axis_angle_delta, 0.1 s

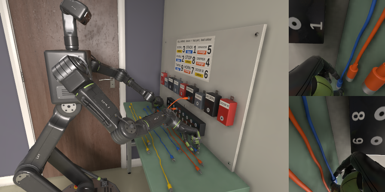R 602 -280 13, 7 -71 -70, 100 1 9, 3, tips 14 34 123, 16 60 125, 6 44 72, -10 41 64, -22 39 58. L 604 331 14, 7 71 -70, -99 0 -10, 11, tips 13 -29 124, 16 -65 125, 6 -43 74, -10 -40 66, -21 -39 59. Base. Camera 176 -890 497, 23 93 -29, 97 -24 2

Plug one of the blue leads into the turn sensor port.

right position: 0.0 0.0 -0.2; rotation: 0.70 0.65 0.30 0.1; gripper: 0.8; thumb: 0.1 -0.4 0.1; index: -0.1 0.2 0.0; middle: 0.0 0.0 0.2; ring: 0.0 -0.1 0.2; little: 0.0 0.0 0.2
left position: 0.0 0.1 -0.2; rotation: -0.12 0.94 0.31 0.1; gripper: 1.0; thumb: 0.2 -0.2 0.0; index: 0.0 0.2 0.0; middle: 0.0 0.0 -0.1; ring: 0.0 0.0 0.0; little: 0.0 0.0 -0.1
base: 0.0 0.0 0.0
